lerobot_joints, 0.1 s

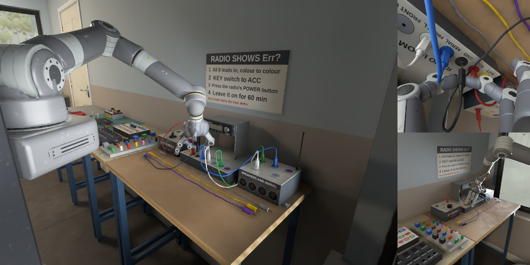R joints -21 70 -59 106 -58 -69 7, 643 -182 948, 37 9 -92, -21 98 1, 8, tips 0 -21 157, 30 95 177, 0 10 160, -30 97 176. Torso joints 916. Base. Camera -263 -507 1323, 90 32 -29, 34 -94 1
{"j1.pos": -21.3, "j2.pos": 70.1, "j3.pos": -59.2, "j4.pos": 106.0, "j5.pos": -58.1, "j6.pos": -68.8, "j7.pos": 7.1, "grip.pos": 5, "thumb_x.pos": 0.0, "thumb_y.pos": -20.6, "thumb_z.pos": 157.1, "index_x.pos": 30.3, "index_y.pos": 94.7, "index_z.pos": 176.6, "middle_x.pos": 0.0, "middle_y.pos": 10.2, "middle_z.pos": 159.7, "ring_x.pos": -30.3, "ring_y.pos": 97.0, "ring_z.pos": 175.8, "t1.pos": 916.2, "forward.pos": 0.0, "left.pos": 0.0, "turn_left.pos": 0.0}

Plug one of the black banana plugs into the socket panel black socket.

{"j1.pos": -21.3, "j2.pos": 70.4, "j3.pos": -59.0, "j4.pos": 106.0, "j5.pos": -57.8, "j6.pos": -68.3, "j7.pos": 6.9, "grip.pos": 0, "thumb_x.pos": 0.0, "thumb_y.pos": -14.6, "thumb_z.pos": 154.5, "index_x.pos": 30.3, "index_y.pos": 94.7, "index_z.pos": 176.7, "middle_x.pos": 0.0, "middle_y.pos": -0.7, "middle_z.pos": 153.1, "ring_x.pos": -30.3, "ring_y.pos": 96.7, "ring_z.pos": 176.0, "t1.pos": 916.2, "forward.pos": 0.0, "left.pos": 0.0, "turn_left.pos": 0.0}
